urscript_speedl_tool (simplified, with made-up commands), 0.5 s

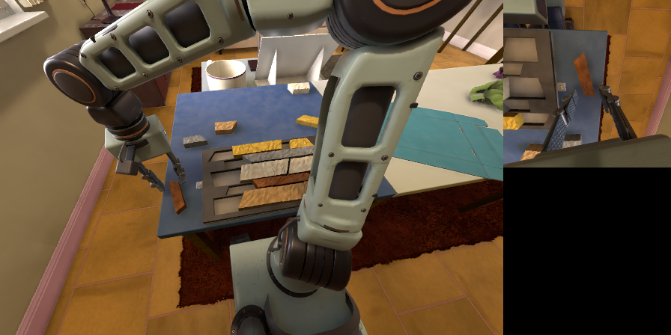R -225 394 244, 0 100 0, -89 0 -45, 46. Base. Camera 1252, 0 81 59, 100 0 0

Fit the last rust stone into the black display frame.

speedl(in_tool([0.000, 0.000, 0.039, 0.00, 0.00, 0.00]), a=5)
rq_move(194)
set_base([0.000, 0.000, 0.000])
